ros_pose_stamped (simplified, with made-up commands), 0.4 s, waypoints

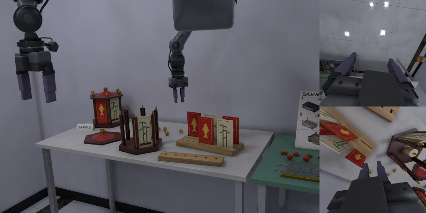R 203 -578 251, -1 0 -100, 90 44 -1, 26. L 440 330 462, 0 0 -100, 94 -34 0, 94. Base. Camera -101 1151 628, 23 -95 -23, -97 -22 -5
right_pose: {position: {x: 0.2026, y: -0.5775, z: 0.2507}, orientation: {x: -0.531, y: -0.847, z: 0.001, w: 0.004}}
right_gripper: {position: 0.0260}
left_pose: {position: {x: 0.4401, y: 0.3295, z: 0.4620}, orientation: {x: -0.819, y: -0.573, z: 0.000, w: 0.000}}
left_gripper: {position: 0.0940}
base: {forward: 0.0000, left: 0.0000, turn_left: 0.000}

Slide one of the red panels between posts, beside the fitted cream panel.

right_pose: {position: {x: 0.1391, y: -0.6240, z: 0.2259}, orientation: {x: -0.263, y: -0.965, z: 0.000, w: 0.002}}
left_pose: {position: {x: 0.4399, y: 0.3295, z: 0.4619}, orientation: {x: -0.819, y: -0.573, z: 0.000, w: 0.000}}
